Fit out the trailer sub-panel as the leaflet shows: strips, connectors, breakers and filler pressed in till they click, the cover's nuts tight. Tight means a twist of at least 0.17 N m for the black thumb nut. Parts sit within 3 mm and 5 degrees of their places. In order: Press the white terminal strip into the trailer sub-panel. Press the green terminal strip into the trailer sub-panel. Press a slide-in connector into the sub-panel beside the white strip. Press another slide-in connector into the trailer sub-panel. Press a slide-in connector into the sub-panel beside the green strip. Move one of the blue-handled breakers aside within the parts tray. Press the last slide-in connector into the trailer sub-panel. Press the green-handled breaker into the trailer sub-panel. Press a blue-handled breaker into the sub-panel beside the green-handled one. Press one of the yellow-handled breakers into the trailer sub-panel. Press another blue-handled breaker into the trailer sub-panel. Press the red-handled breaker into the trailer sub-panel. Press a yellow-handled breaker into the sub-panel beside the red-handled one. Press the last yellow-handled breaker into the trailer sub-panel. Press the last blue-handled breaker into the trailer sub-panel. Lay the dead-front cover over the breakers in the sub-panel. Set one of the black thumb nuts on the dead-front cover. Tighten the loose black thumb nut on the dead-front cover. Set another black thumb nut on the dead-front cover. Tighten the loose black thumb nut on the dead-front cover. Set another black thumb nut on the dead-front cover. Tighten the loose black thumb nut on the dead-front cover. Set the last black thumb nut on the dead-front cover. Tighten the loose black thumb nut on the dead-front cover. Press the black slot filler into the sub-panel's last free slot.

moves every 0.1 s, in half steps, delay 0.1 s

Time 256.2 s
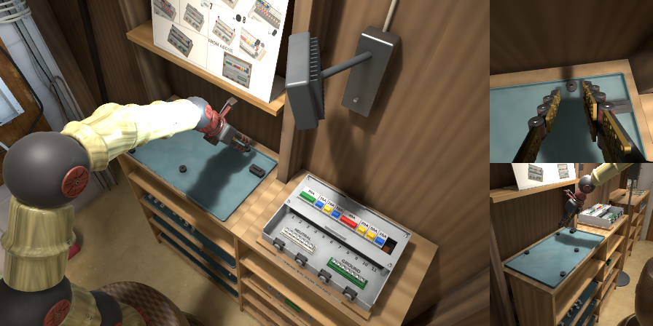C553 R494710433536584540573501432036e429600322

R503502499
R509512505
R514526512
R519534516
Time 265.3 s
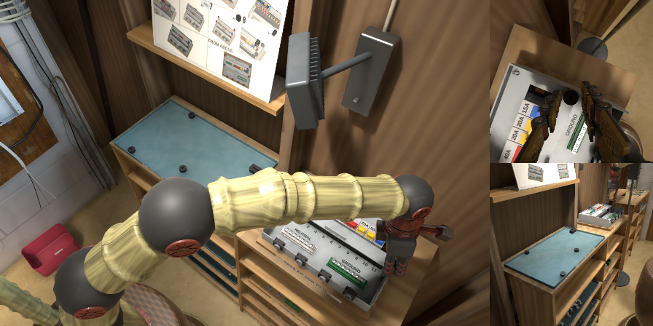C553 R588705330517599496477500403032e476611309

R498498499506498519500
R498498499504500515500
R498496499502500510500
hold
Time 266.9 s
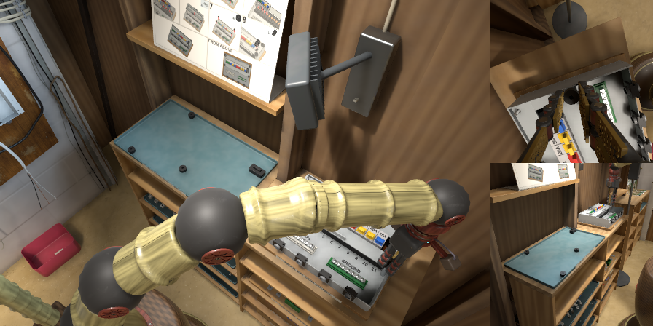C553 R588705331500600501412500453023e486617309

R497496496500610500500
R497496496500610500500
R497496496500610500500
R497496496500610500500
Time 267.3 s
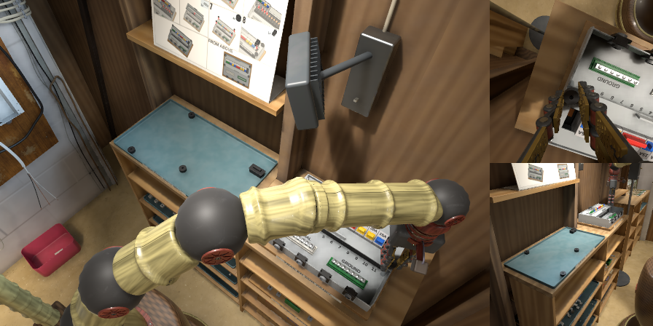C553 R588705331500600501409500542023e486617309

R496496496500610500500
R495496497500610500500
R495496497500610500500
R495496497500610500500
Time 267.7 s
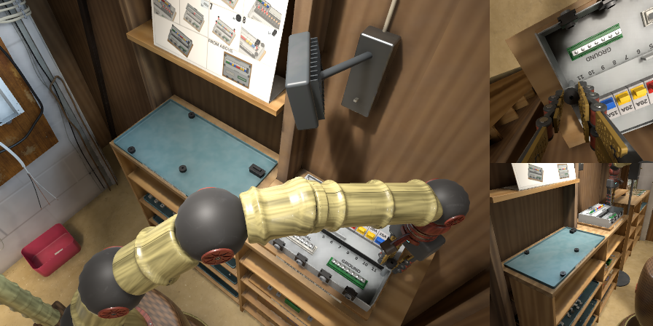C553 R588705331500600501460500592023e486617309

R495496497501610503500
R495496497502610501500
R495496497500610500500
R495496497500610500500
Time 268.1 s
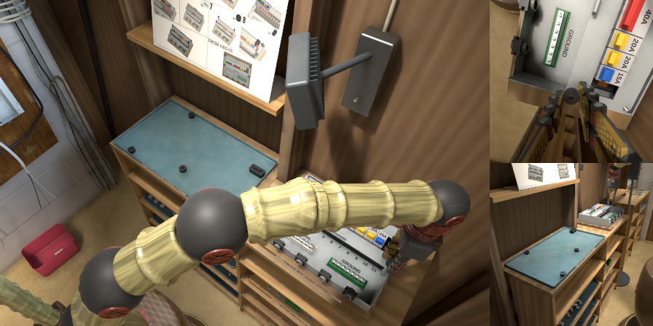C553 R588705330500600500550500587023e486617309

R496496498502610501500
R496496500502610501500
R496496500500610500500
R496496500500610500500
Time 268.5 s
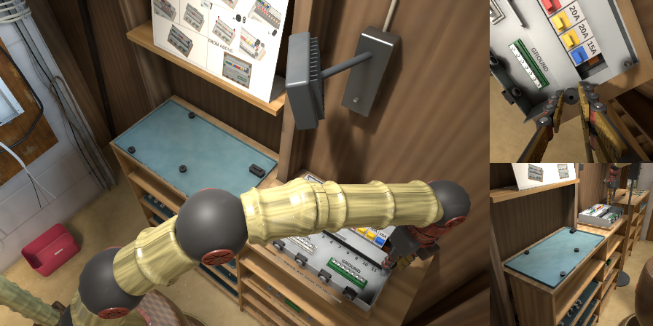C553 R588705330500600501595500532023e486617309

R496496500500610500500
R496496498500610500500
R496496498502610501500
R498496499500610500500
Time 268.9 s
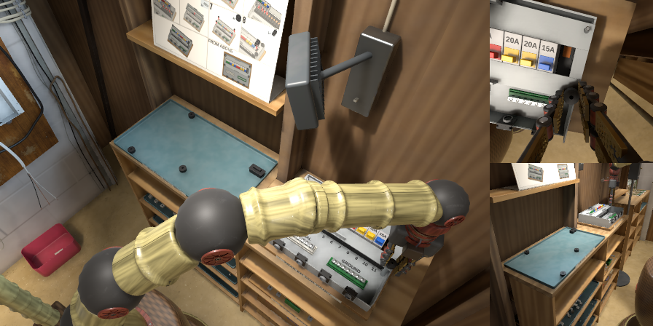C553 R588705330500600501582501443023e486617309

R498496499500602500500
R498494499500564500500
R498494499500524500500
hold
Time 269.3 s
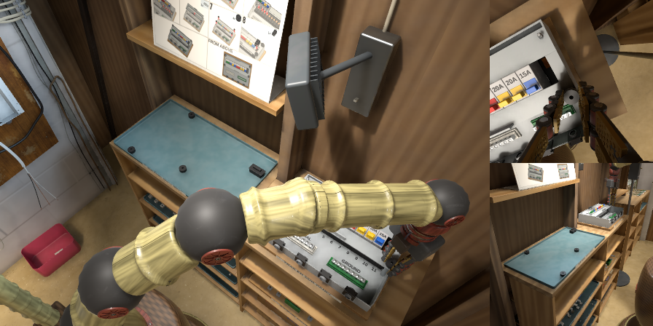C553 R588705330500600500546501411023e486617309

hold
R498494499500494500510
R498494499500488500507
R498494499500474500500
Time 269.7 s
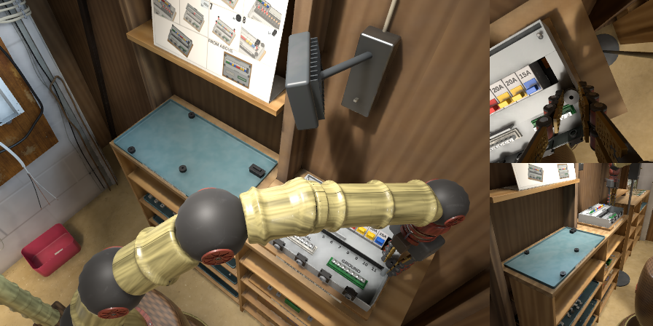C553 R588705330500600500548501412022e486617309

R498494499500458500500
R498494499500430500500
R496496498500408500500
R496498500500398500500
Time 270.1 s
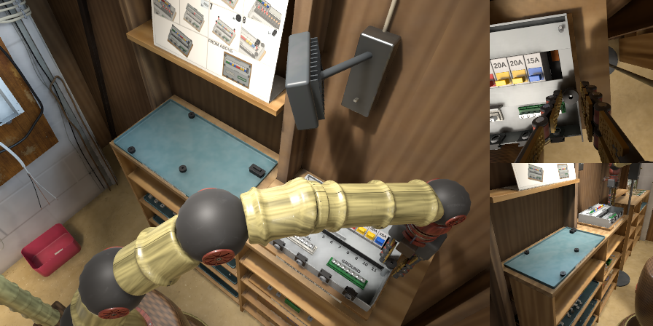C553 R588705330500600500579500438030e486617309

R497498501500396500500
R497496501500394500500
R496496498500394500500
R496496498500396500500
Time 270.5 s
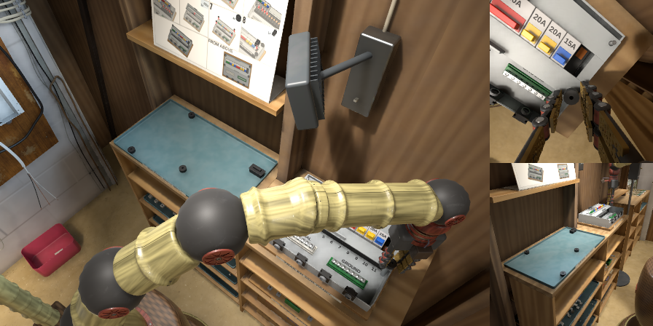C553 R588705331500600500599500512030e486617310

R496496498500396500500
R498496499500396500500
R498496499500396500500
R497496501500396500500
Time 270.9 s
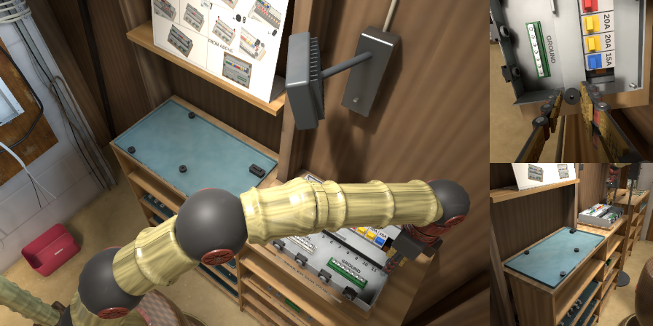C553 R588705330500600500562500579030e486617309

R496496500500396500500
R496496498500394500500
R498496499500394500500
R498496499500396500500
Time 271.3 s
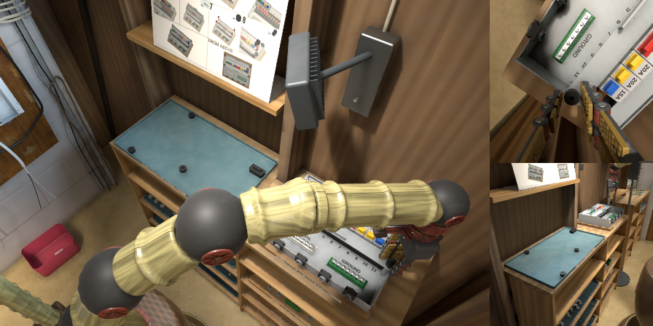C553 R588705330500600500487499599030e486617309

R497496501500396500500
R496496500501396498500
R498496499501396498500
R496496498500396500500
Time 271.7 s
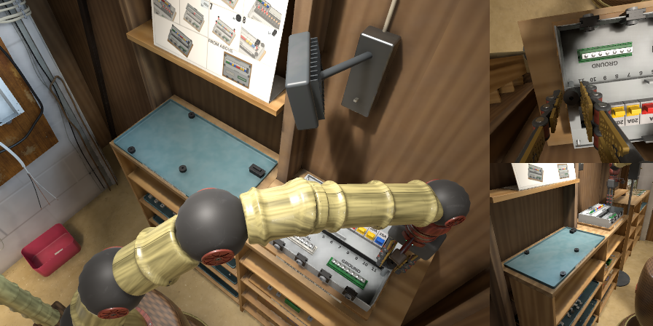C553 R588705330500600501415499553030e486617309

R498496499498396499500
R498496499498396499500
R496496500500396500500
R496496500500394500500
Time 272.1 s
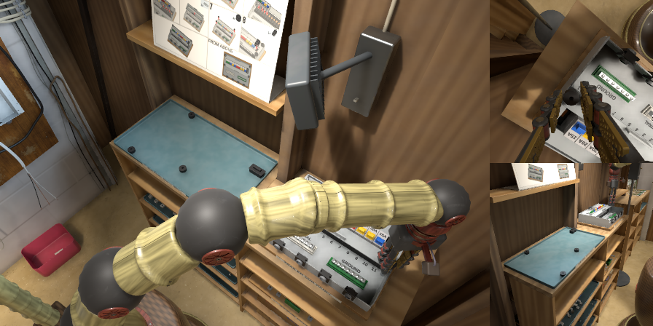C553 R588705330500600500401500488030e486617309

R498496499501394498500
R498496499501396498500
R496496498500396500500
R496496500500396500500
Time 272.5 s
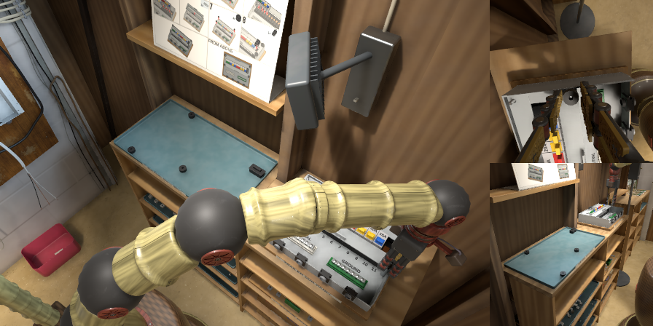C553 R588705330500600501447500415030e486617309

R497496501500402500500
R498496499500440500500
R498496499500478500500
hold
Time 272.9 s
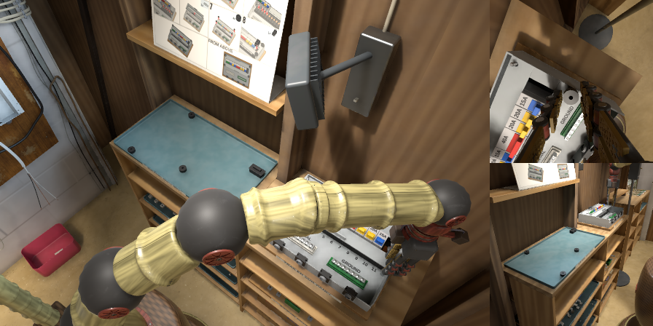C553 R588705330499600501491501400030e486617309

hold
R496496500501506498489
R496496500501512498500
R496496498500526500500
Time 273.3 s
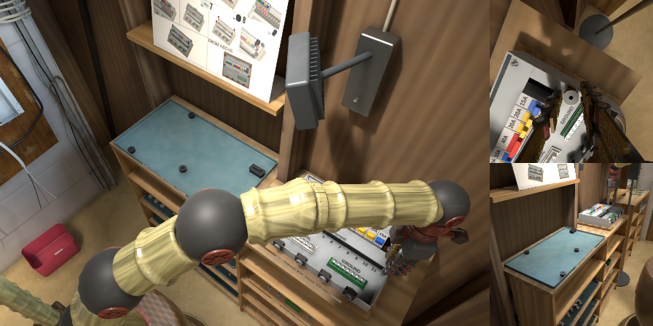C553 R588705330500600501489501401030e486617309

R498496499500542500500
R498496499500568500500
R499496497500592500500
R499496497500604500500
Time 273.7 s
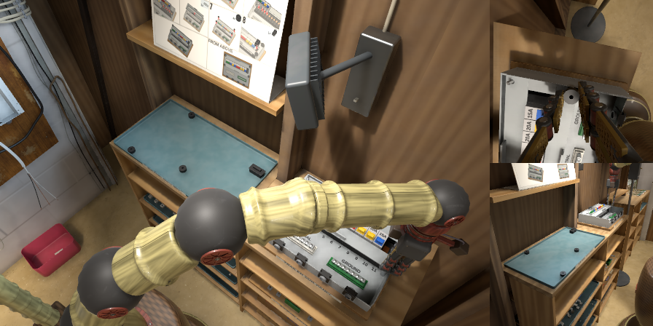C553 R588705331500600501442501418023e486617309

R499496497500606500494
R497496496500604500500
R497496496500604500500
R497496496500606500500
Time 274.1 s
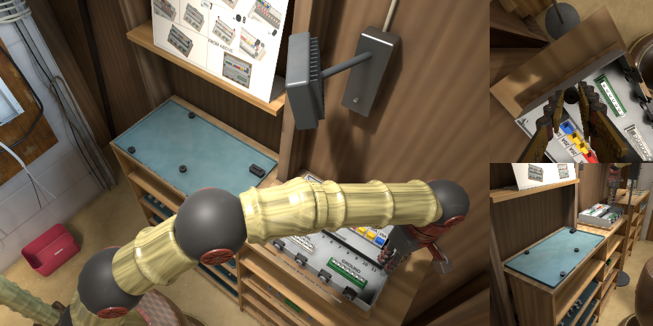C553 R588705331500600501404500473023e486617309

R497496496499606502500
R497496496499604502500
R496496496500604500500
R496496496500606500500
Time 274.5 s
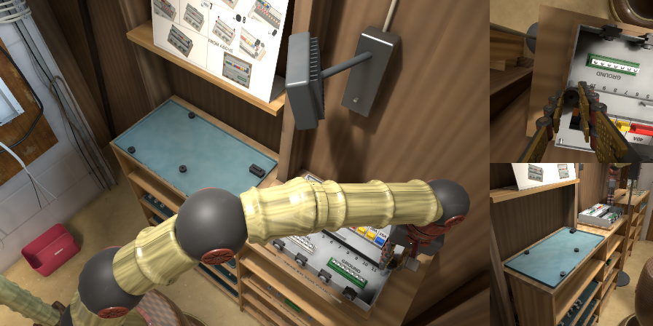C553 R588705331500600501413500550023e486617309

R496496496499606502500
R495496497499604502500
R495496497500604500500
R495496497500606500500
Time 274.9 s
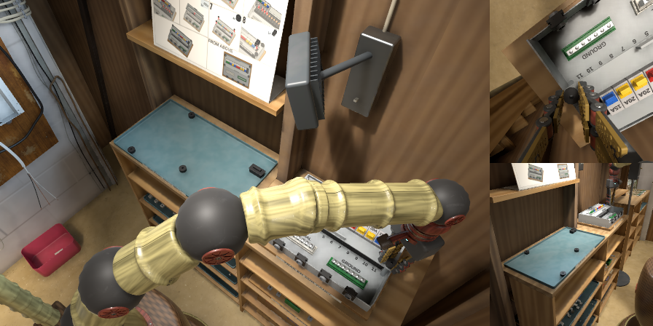C553 R588705331500600500474500597023e486617309

R495496497502606501500
R495496497502604501500
R495496497502604501500
R494496499502606501500
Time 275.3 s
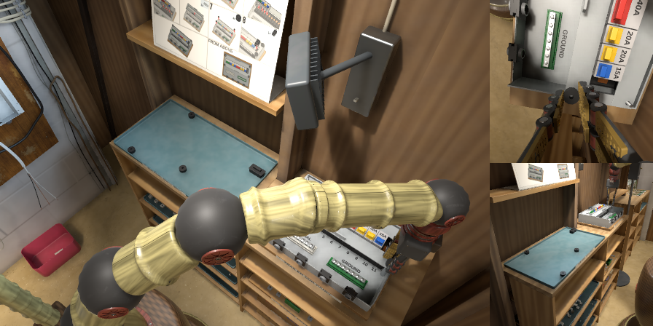C553 R588705330500600500558499581023e486617309

R496496500502606501500
R496496500502604501500
R496496500500604500500
R496494500500604500500
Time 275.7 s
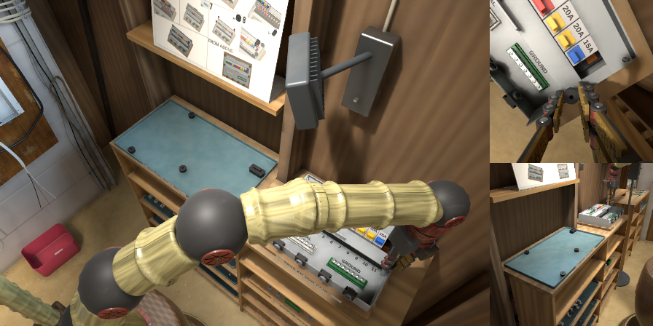C553 R588705330500600501597500526023e486617309

R496494500500604500500
R496494500500606500500
R498494499502606501500
R498494499502604501500
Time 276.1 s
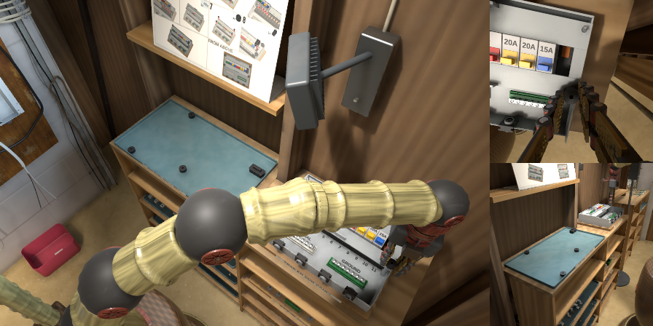C553 R588705330500600500586500449023e486617309

R498494499500596500500
R498494499500562500500
hold
hold
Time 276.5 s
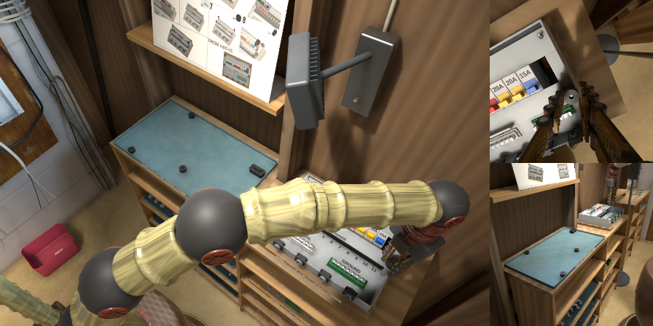C553 R588705330500600501546501411023e486617309

hold
R498494499500496500510
R498494499500490500507
R498494499500474500500
R498494499501456498500
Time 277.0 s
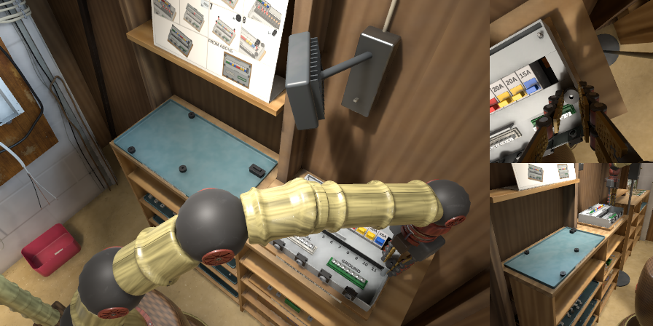C553 R588705330499600501550501414023e486617309

R498494499501430498500
R496496498500408500500
R496498500500398500500
R497498501500396500500
